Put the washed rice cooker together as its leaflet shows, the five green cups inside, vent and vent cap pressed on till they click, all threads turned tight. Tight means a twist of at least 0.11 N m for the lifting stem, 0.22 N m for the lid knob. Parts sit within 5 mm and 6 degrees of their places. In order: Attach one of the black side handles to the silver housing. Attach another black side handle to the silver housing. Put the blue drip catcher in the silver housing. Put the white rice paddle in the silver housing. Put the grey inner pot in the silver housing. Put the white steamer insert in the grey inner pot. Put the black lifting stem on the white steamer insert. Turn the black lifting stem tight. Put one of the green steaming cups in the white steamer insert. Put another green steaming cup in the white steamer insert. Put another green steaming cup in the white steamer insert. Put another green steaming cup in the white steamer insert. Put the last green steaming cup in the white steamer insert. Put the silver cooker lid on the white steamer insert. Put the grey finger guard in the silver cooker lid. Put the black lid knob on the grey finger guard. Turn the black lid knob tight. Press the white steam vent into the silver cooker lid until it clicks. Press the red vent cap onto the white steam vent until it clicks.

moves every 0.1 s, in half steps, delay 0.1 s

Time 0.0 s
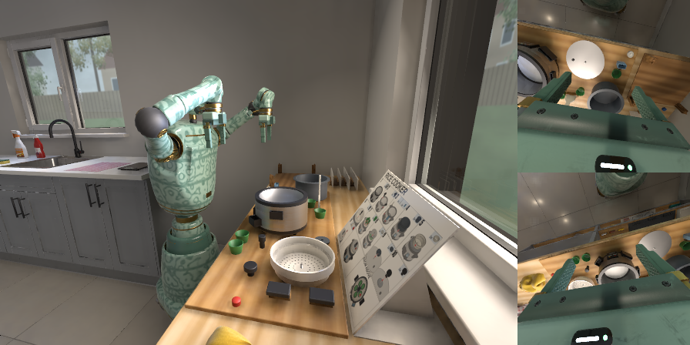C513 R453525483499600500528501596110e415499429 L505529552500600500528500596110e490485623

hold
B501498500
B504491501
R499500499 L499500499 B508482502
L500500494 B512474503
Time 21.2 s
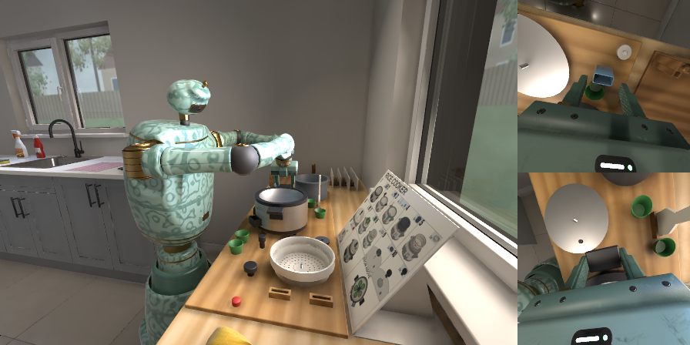C513 R524579500508594532597499476055e484528420 L519588574500600500525500597058e460528616

hold
R500500500
hold
R500500500500500500513
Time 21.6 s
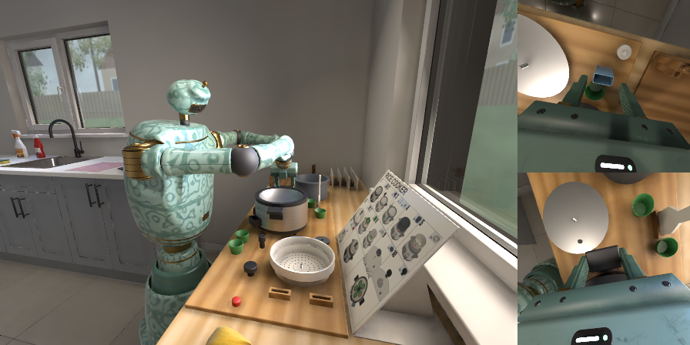C513 R524580500508594532597499476055e484528419 L519588574500600500525500597058e460528616

hold
hold
hold
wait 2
L499506499
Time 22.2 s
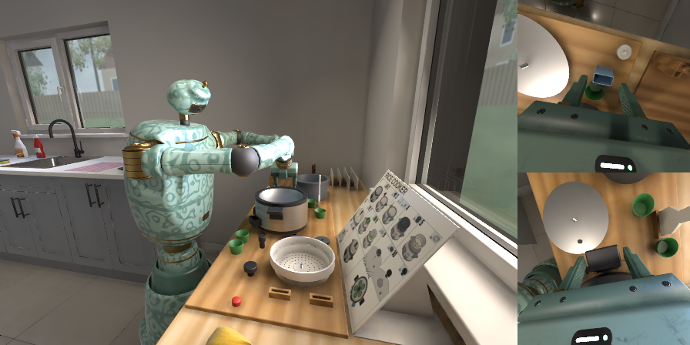C513 R524580501508594532597500476068e484528420 L519588574500600500525500597058e460528616

L500516500
L500530500
L501540499
L501534499
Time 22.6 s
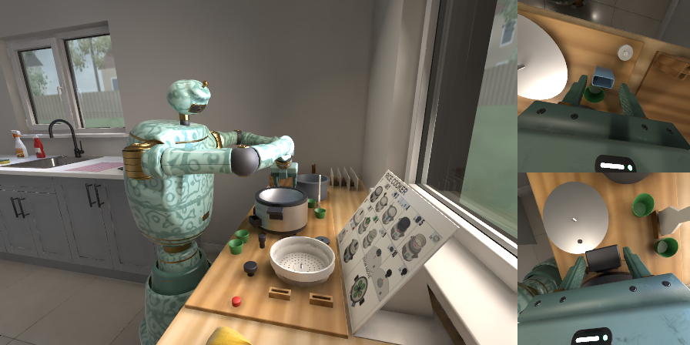C513 R524580501508594532597500476068e484528420 L519593574500600500525500597058e461528616

L500522500499498499500
L499510501
hold
hold
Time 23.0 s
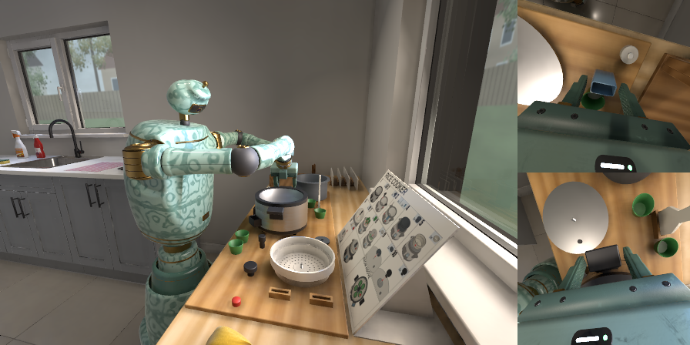C513 R524580501508594532597500476068e484528420 L520598574501600500524500597058e461529616

L499498499500500500468
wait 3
L500500500
hold
hold
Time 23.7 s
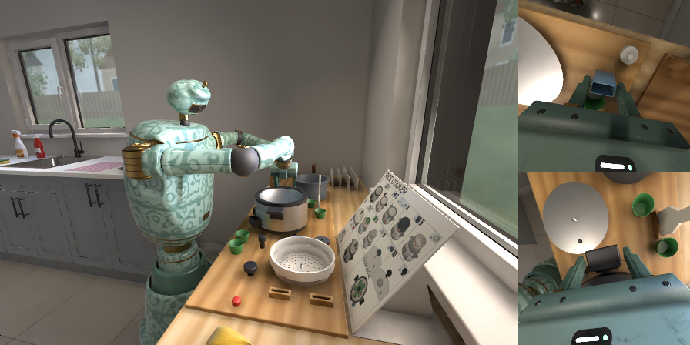C513 R524580501508594532597500476068e484528420 L520598574501600500524500597040e461529616

hold
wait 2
R497478492 L486466479500514500500
R496454480500498500500 L471434458500530500500
R495436461497494500500 L456422433501546499500
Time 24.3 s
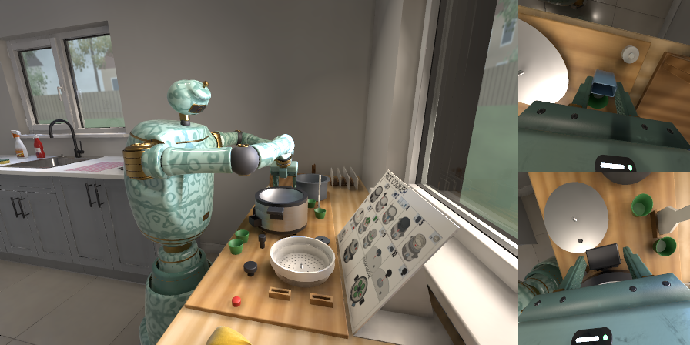C513 R524577499508594532597499476068e484527419 L518593571501600499531500595039e460528616

R498432439496486502500 L445426418501556501500
R510458409492474500500 L443430411501562501500
R520490386487462502462 L443432408501562501500
R522506374485456502500 L446440402501562501500
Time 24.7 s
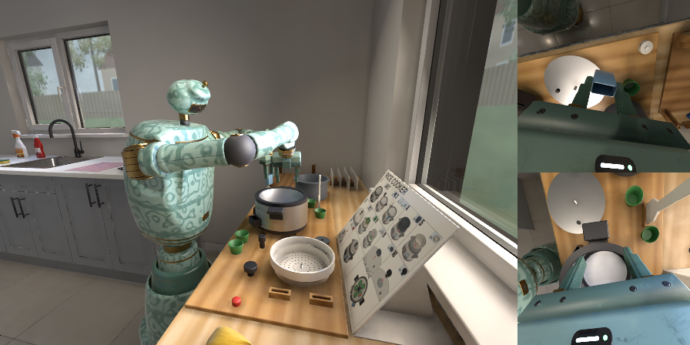C513 R525567484504596529600499490068e483519410 L507578554501600500566499575039e464526615

R525510371483454501500 L448450399499564501500e576452458
R526512370484454499500 L452464392499564501500
R526512370484454497500 L458474386500562500500
R528518371486454495500 L463488380499562501500
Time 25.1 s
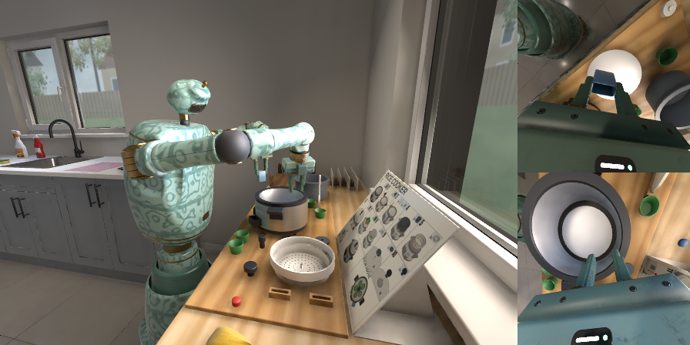C513 R530569457495598518597500524030e479515400 L496568532501600501593498537039e479517606

R528524374484454494500 L467496376499562501500
R528536380484454494500 L468498374499562501500
R525544383485454492500 L467498373499564501500
R524554393487458491500 L467498373497564500500
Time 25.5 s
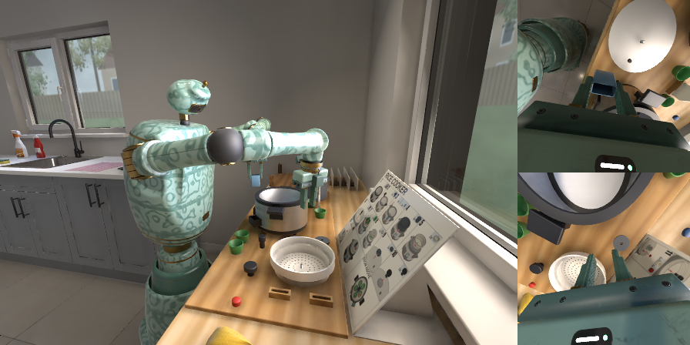C513 R537577427496600505581500559030e476514391 L489567502501600501599500487039e504509573

R522558407488464492500 L467498373497562500500
R514556443493478493500 L466498374497562500500
R505546477496490496500 L467500376497562500500e516524358
R500526497 L476502378497564500500
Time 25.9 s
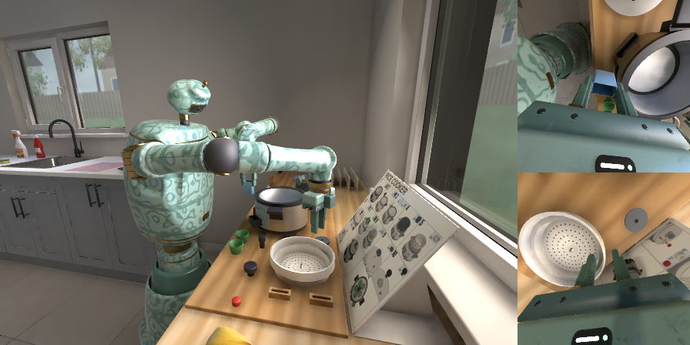C513 R540587414499600500569501572030e475519387 L483567479501600501586500449039e510509550

R499508501 L493508386497562500500
L527522408499558499500
L555536434499550499500
L545542465497532500500
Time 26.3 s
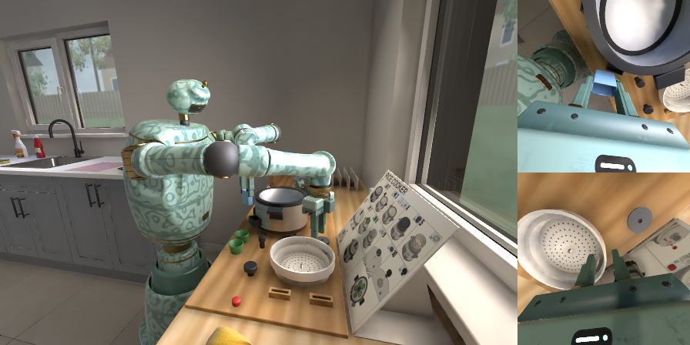C513 R540589414500600499568501573030e475521387 L486572455500600501552501415039e511520524

L519540488499514499500
L503526497
L499510499
L500502500
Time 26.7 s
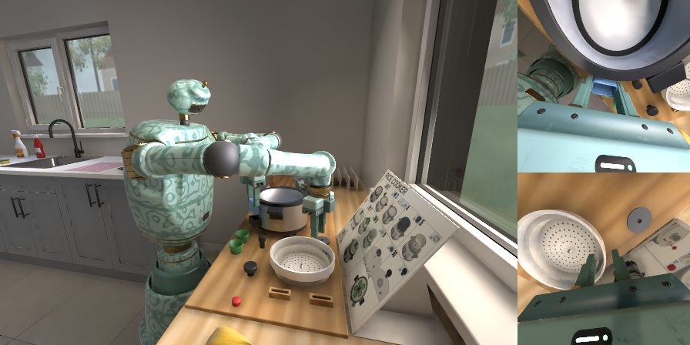C513 R540589414500600499568501573030e475521387 L489577454501600500547500412039e511526524

hold
hold
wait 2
L501506501499500501500
L504512501
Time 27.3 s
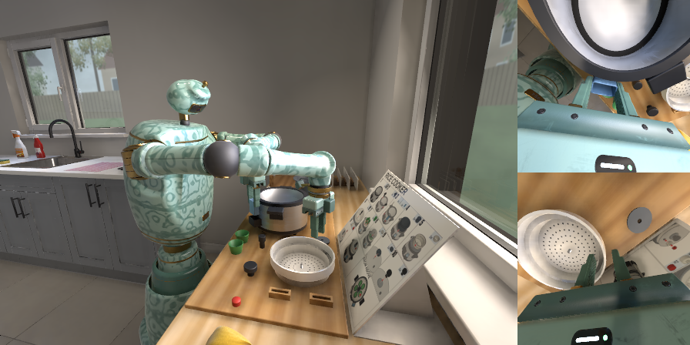C513 R540589414500600499568501573030e475521387 L489578454500600500547500412039e511527524

L504514501
L500514500
L497512500
L496510499e498516496
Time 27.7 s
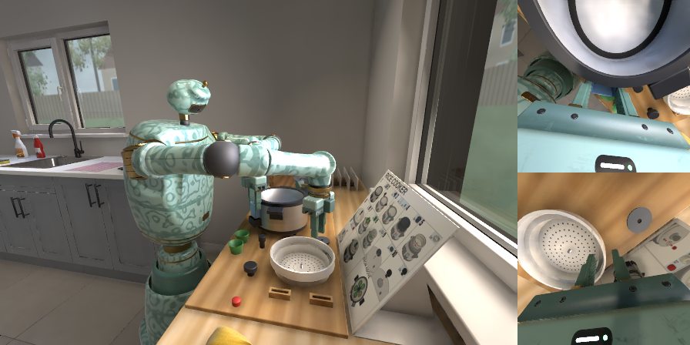C513 R540589414500600499568501573030e475521387 L490581454500600500547500412039e511530524

L497510500
L500510500
hold
hold
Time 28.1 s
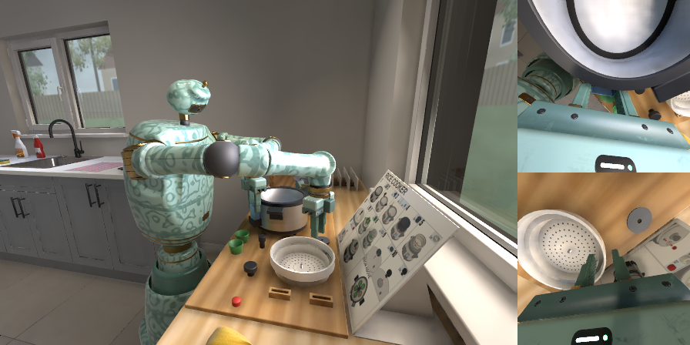C513 R540589414500600499568501573030e475521387 L489583454500600499547500412039e511532524

hold
L499518501
L499534501
L500526500
hold
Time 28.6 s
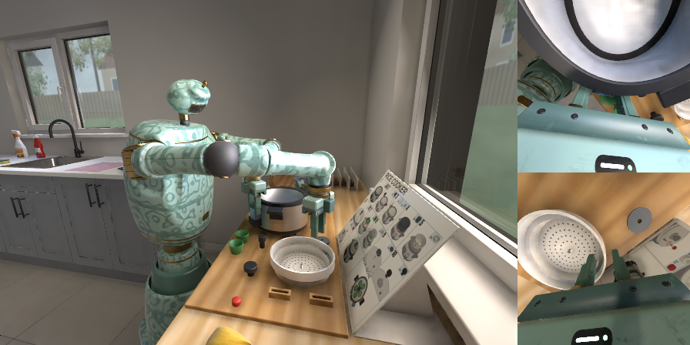C513 R540589414500600499568501573030e475521387 L489587454500600500547500412039e510535524

hold
L500500500500500500512
hold
hold
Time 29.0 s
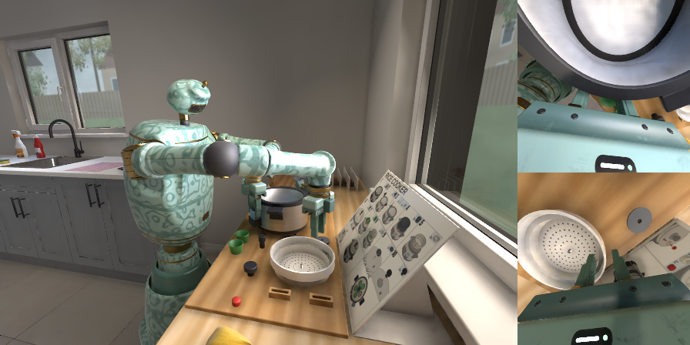C513 R540589414500600499568501573030e475521387 L489588454500600500547500412051e510536524

hold
hold
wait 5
L499480501
L499456501
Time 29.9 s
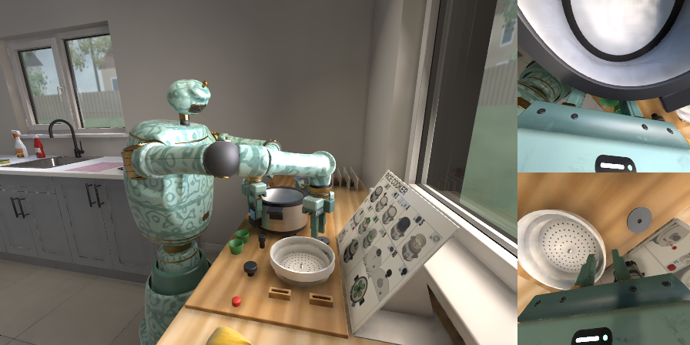C513 R540589414500600499568501573030e475521387 L489588454499600500547500412051e510536524

L500424500
L504400504
L521394516501508499500e501428517
L542404528500514500494
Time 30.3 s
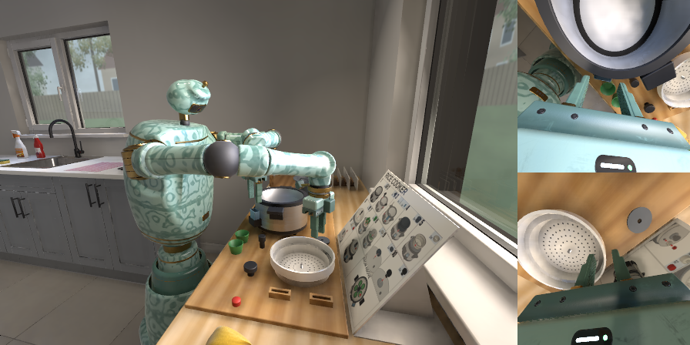C513 R540589414500600499568501573030e475521387 L491570454500600500546500411051e511523525

L569420543500520500500
L586436557500526500500
L595454565501530499500
L602466566501532499500
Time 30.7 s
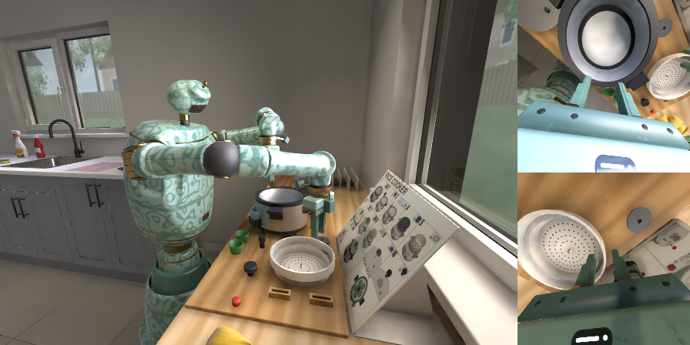C513 R540589414500600499568501573030e475521387 L506554464500600499531499405045e512515535

L605480568501532499500
L608492571501532499500
L610498573501530499500
L610500573501530499500e499510531
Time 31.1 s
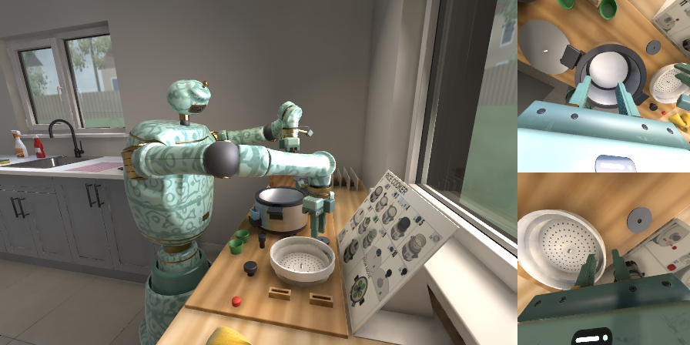C513 R540589414500600499568501573030e475521387 L529550479500600499508499400045e512517546

L611502571501530499500e498504520
L610502570501532499500e499506507
L605510568501530499500e503512494
L594520561501526496500e502522491
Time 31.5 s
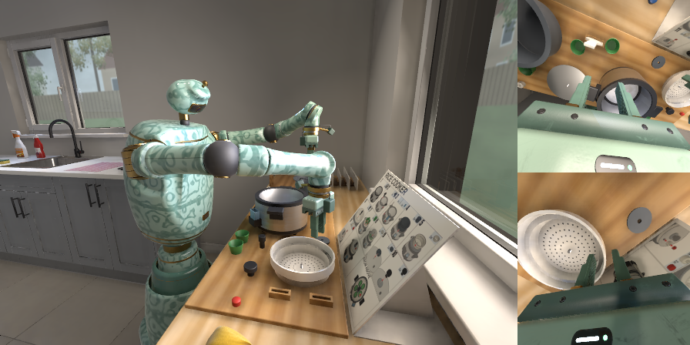C513 R540589414500600499568501573030e475521387 L552550493499600499485499401045e512519550

L557534538501516496500
L519540515
L500528503
L499514501501500499500
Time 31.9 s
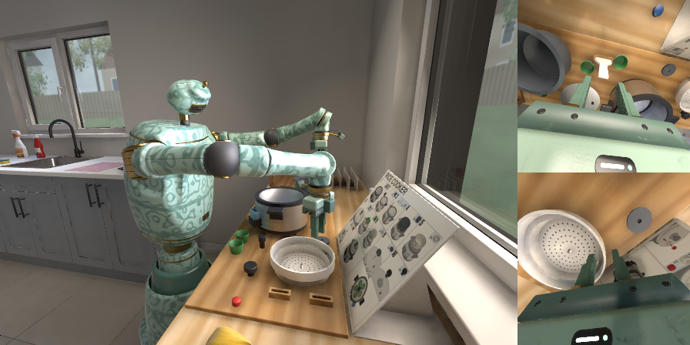C513 R540589414500600499568501573030e475521387 L563557500500600500475500403045e513524549

hold
hold
hold
L499506499
L499512499
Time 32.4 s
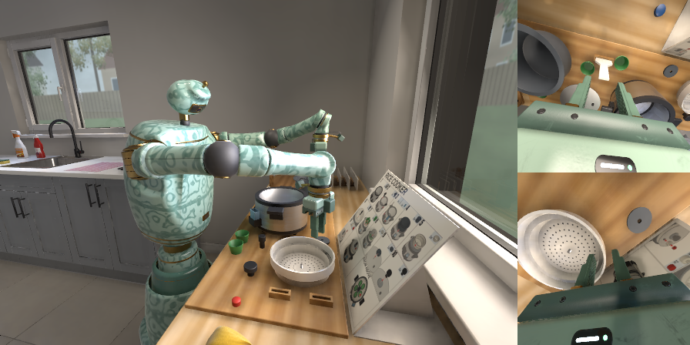C513 R540589414500600499568501573030e475521387 L563558500501600500475500403045e513525549

L499524499
L499534501
L499540501
L499538501
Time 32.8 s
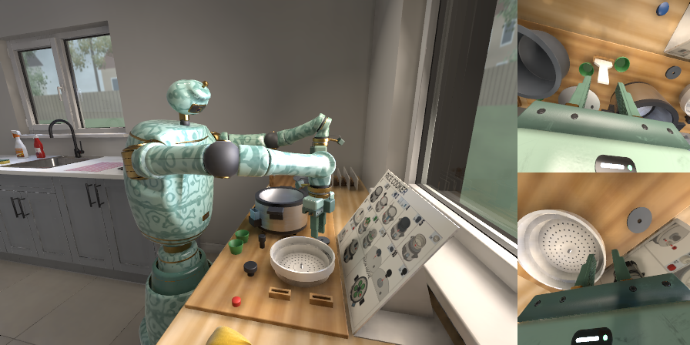C513 R540589414500600499568501573030e475521387 L563563500500600500475500403045e513529550

L499530501
L499518501
hold
L499500499
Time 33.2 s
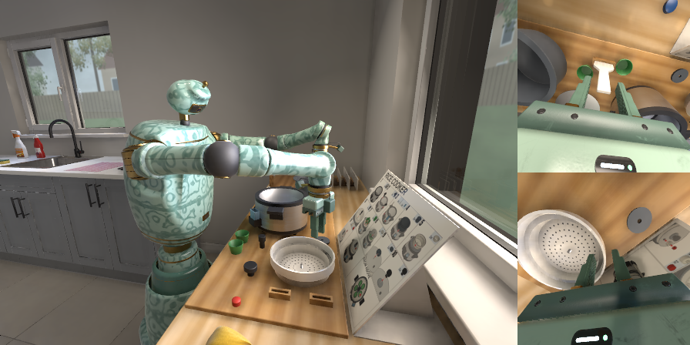C513 R540589414500600499568501573030e475521387 L563570500501600500475500403045e512533550

L499500499500498500464
hold
hold
hold
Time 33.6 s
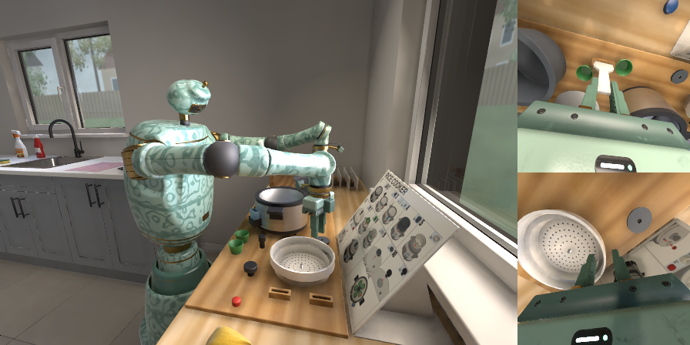C513 R540589414500600499568501573030e475521387 L563570500500600500476500403021e512533550

L499498501
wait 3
L497466500500498500500
L493432505500490500500
L478408515500466500500
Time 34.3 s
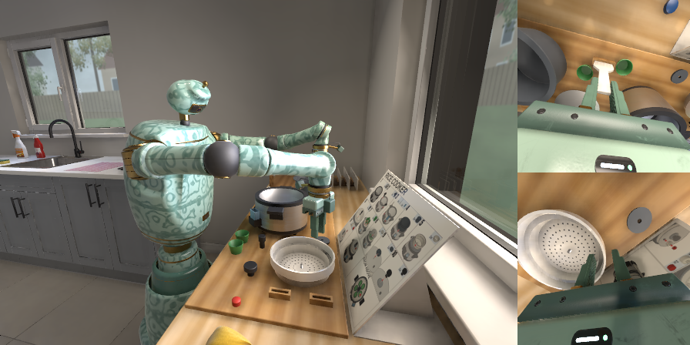C513 R540590414500600499568501573030e475521387 L563566500501600500477500403021e512529551

L463402526500440500500
L455400532500424500500
L449404532499418501500
L440416527499416501500
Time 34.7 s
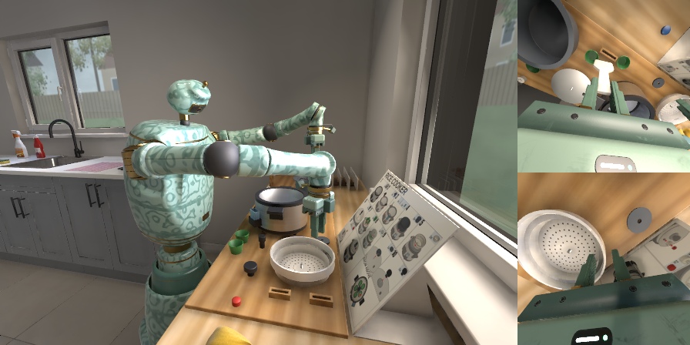C513 R540589414500600499568501573030e475521387 L556548505502600500515500401021e510516558

L430430520500416503500
L417448511500418503500
L407464502499418501500
L395482494499416501500
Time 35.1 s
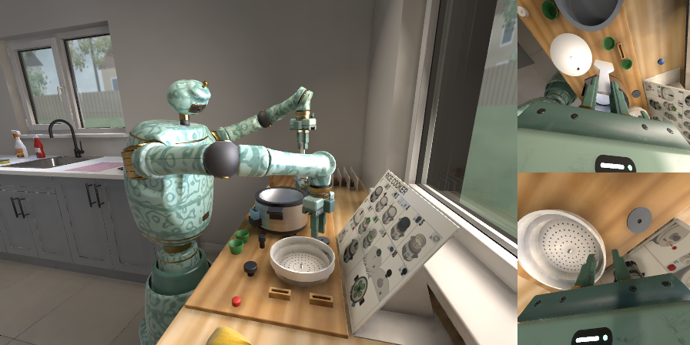C513 R540589414500600499568501573030e475521387 L542533509502600501569499428021e503499568

L389494488499416504500
L390504481499416504500
L395514473499418501500
L409530458499418501500
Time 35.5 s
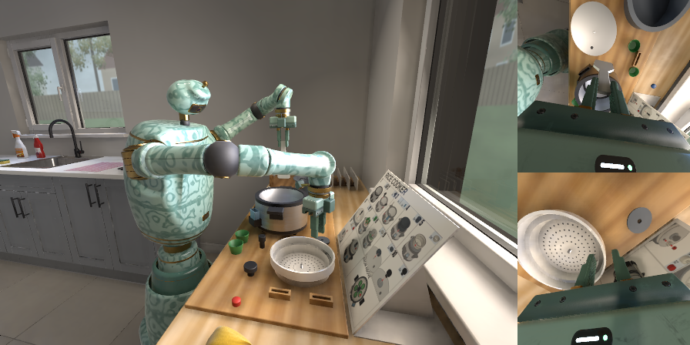C513 R540589414500600499568501573030e475521387 L520531507501600500598499482021e494488575

L424546447500418503500
L439558442500424503500
L452564446499436501500
L470556465497460500500
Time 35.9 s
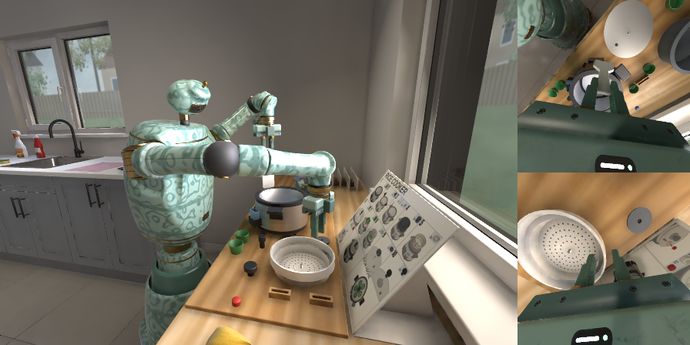C513 R540589414500600499568501573030e475521387 L504540497501600501592499540021e492480569

L488542486
L496526499
L497512500
hold
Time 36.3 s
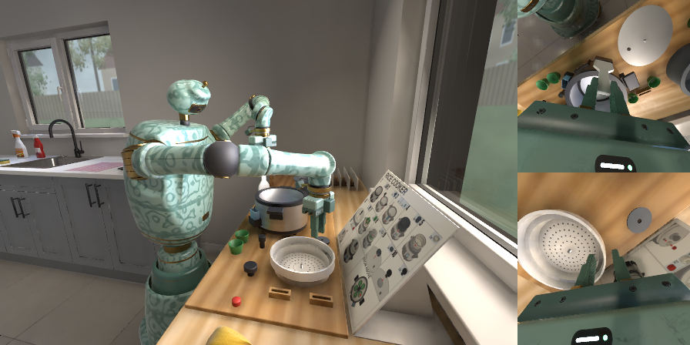C513 R540589414500600499568501573030e475521387 L500550493500600500583500556021e494481564

hold
hold
hold
L500500500500498500500
hold
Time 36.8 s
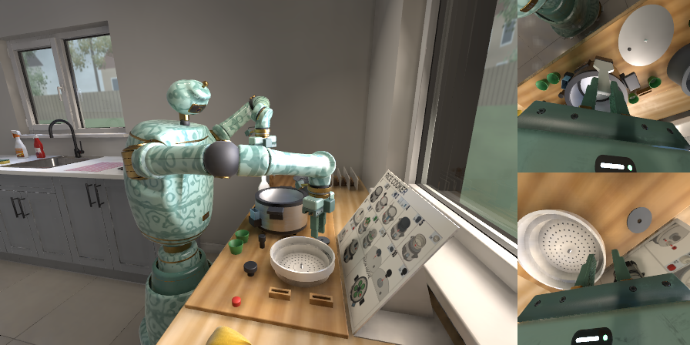C513 R540589414500600499568501573030e475521387 L500550493500600500583500555021e494481564

hold
hold
L501500499
L504504496
L504512496
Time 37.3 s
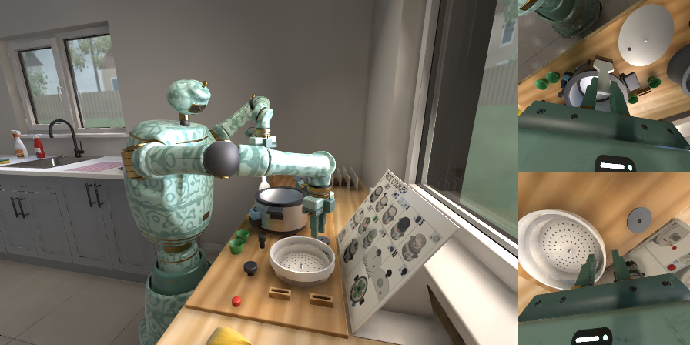C513 R540589414500600499568501573030e475521387 L500551492500600500583500556021e494481564

L500518497
L499520499
L499518501
L499512501
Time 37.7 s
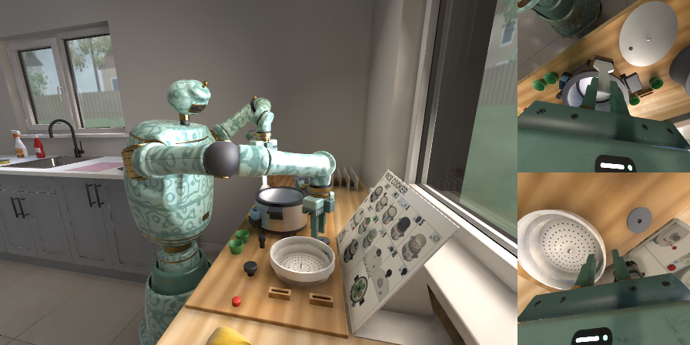C513 R540589414500600499568501573030e475521387 L501555492500600500583500556021e496483563

hold
hold
hold
L499514501
L499532501
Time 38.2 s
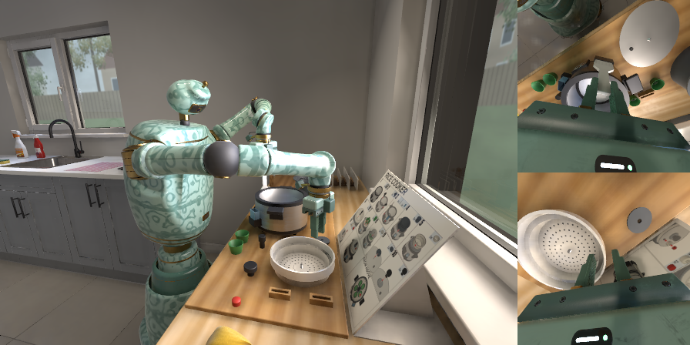C513 R540589414500600499568501573030e475521387 L501556492500600500583500556021e496484563

L500540500
L499536499
L499520499
hold
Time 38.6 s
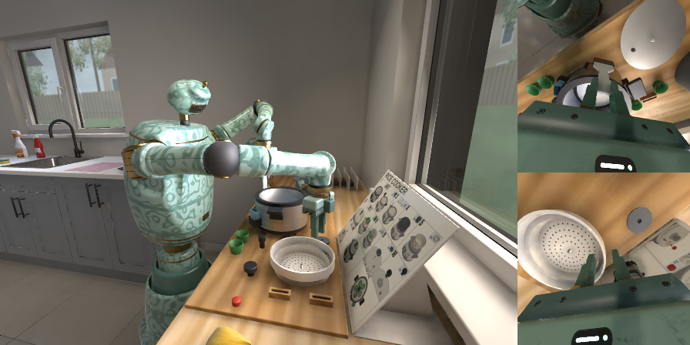C513 R540589414500600499568501573030e475521387 L501563492500600500583500556021e499488562

hold
hold
L499500501500502500513
hold
hold
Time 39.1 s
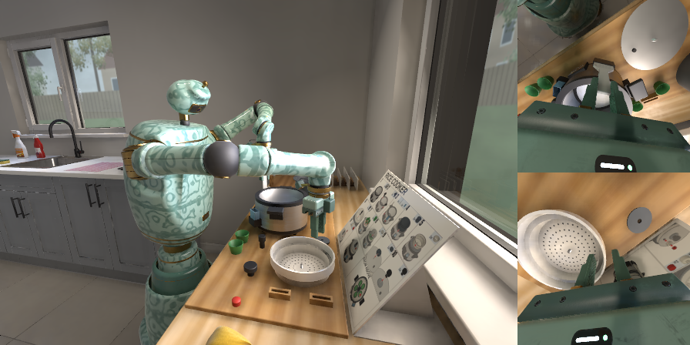C513 R540589414500600499568501573030e475521387 L501564492500600500583500556032e499488562

hold
hold
hold
L500466500501498499500
L505430507503500497500
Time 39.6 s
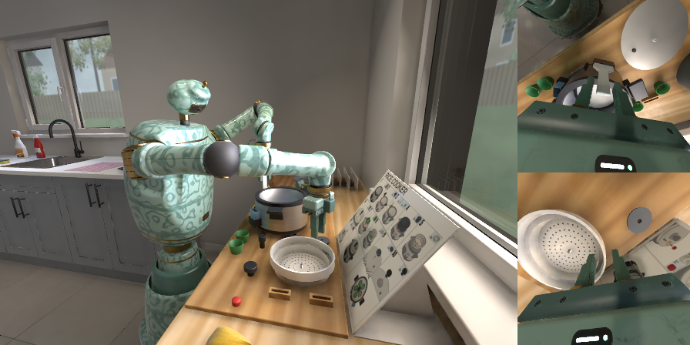C513 R540589414500600499568501573030e475521387 L501564492500600500583500555034e499488562

L521412527507502490500
L544422550512502481500
L564468572517502475500
L578520587519502474506
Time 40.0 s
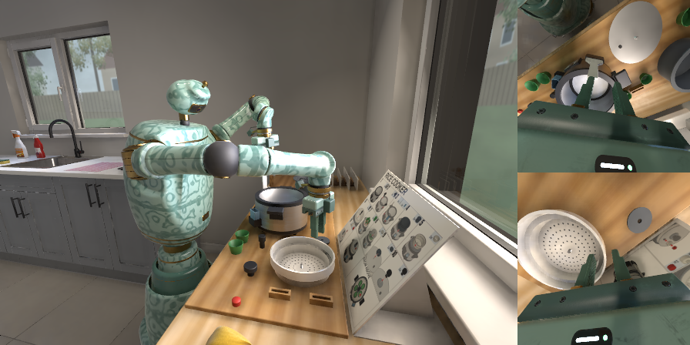C513 R540589414500600499568501573030e475521387 L506548497508600505583491555034e492480566

L584550595520502472500
L584558595518502471500
L584558595518502471500
L581558595518502471500
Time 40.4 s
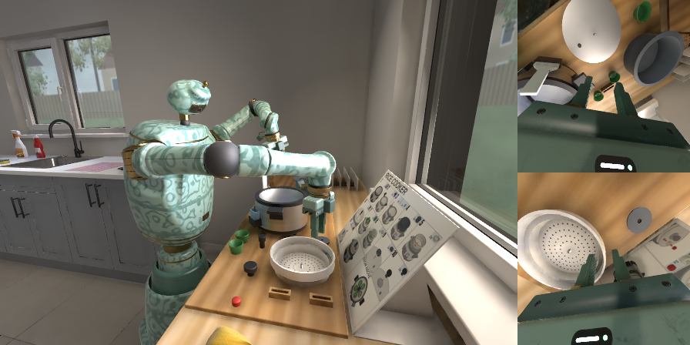C513 R540589414500600499568501573030e475521387 L525557519530594518579465550040e492490579

L579560591518502471500e507570549
L570558580517504475500e508576542
L542554552512502484500
L517546523e509544511
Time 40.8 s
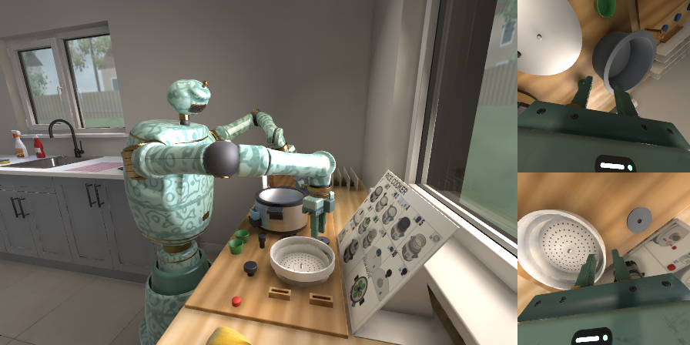C513 R540589414500600499568501573030e475521387 L540568535545585528573447544040e493501587

L503530506501500496500e506532508
L500514503e503522506
hold
hold
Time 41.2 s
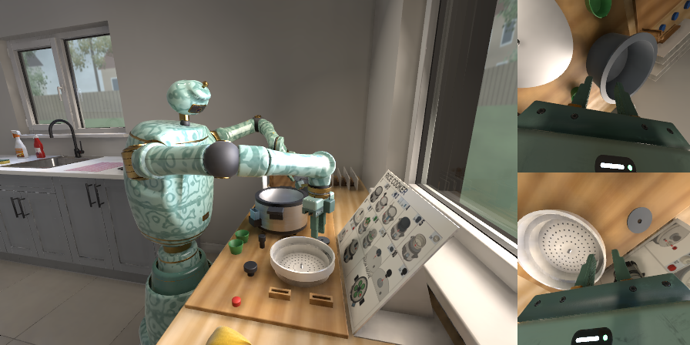C513 R540589414500600499568501573030e475520387 L543575538548583529571443543040e494508589

L499500499
hold
hold
hold
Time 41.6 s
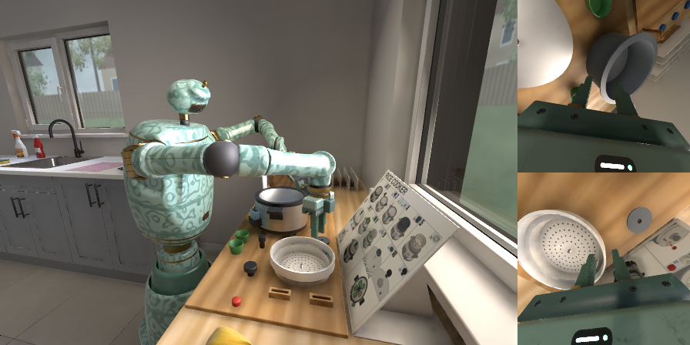C513 R540590414500600499568501573030e475521387 L543575538548582529571443543040e495508589

L500504503
L504510504
L512520508
L518528510
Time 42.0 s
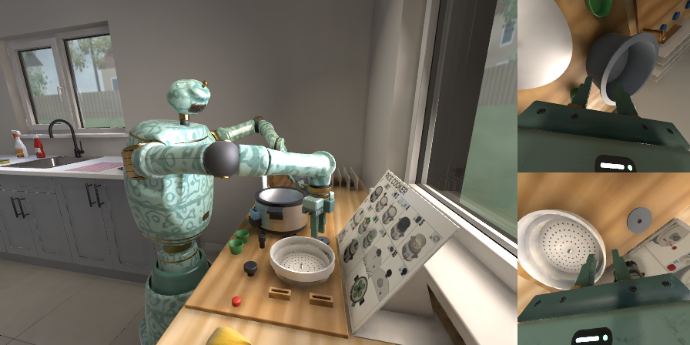C513 R540589414500600499568501573030e475521387 L544577539548582529571443543040e495510589

L518532513
L516530512
L512522508
L507514504
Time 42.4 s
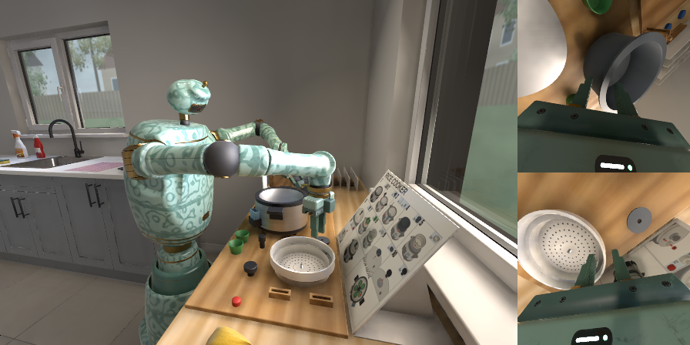C513 R540589414500600499568501573030e475521387 L548584541548583529571444543040e496514589

L503506503
hold
hold
L499498499500500500460
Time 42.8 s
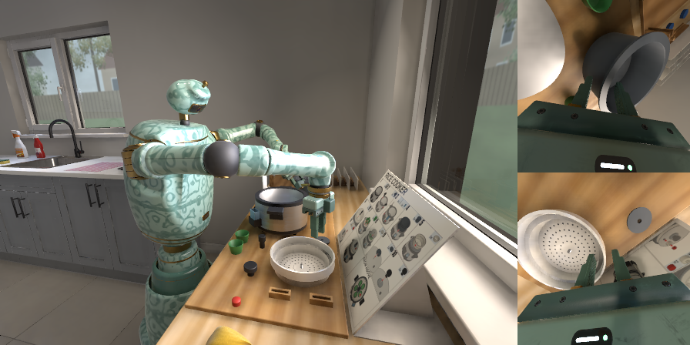C513 R540589414500600499568501573030e475521387 L548585541548582529571443542040e496514589

hold
hold
L499500501
hold
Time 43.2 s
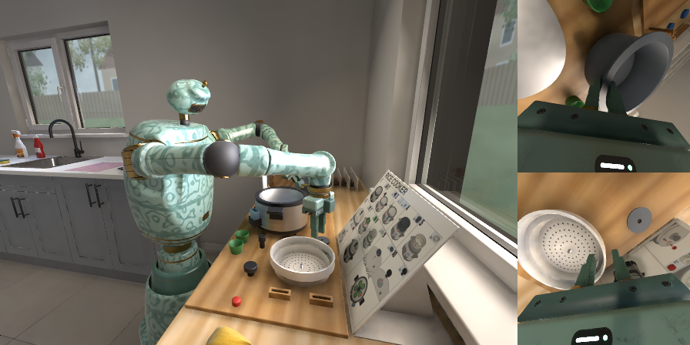C513 R540589414500600499568501573030e475521387 L548585541548583529571444543014e496514589

hold
L500474500501502499500
L497446494501508499500
L490424475500532497500
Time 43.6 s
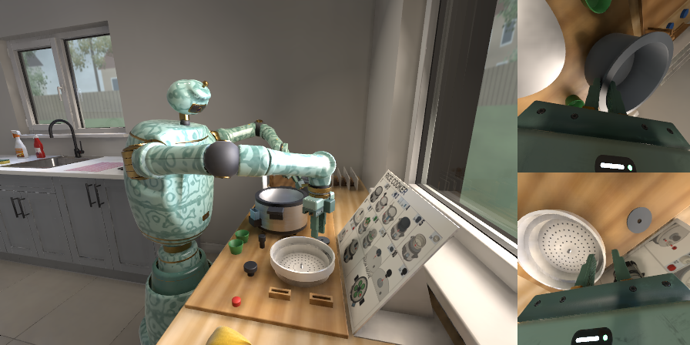C513 R540590414500600499568501573030e475521387 L548582541548583528572445542014e495514590

L478416456500558497500
L475414445501572496500
L472416439503578497500
L469418436501580499500
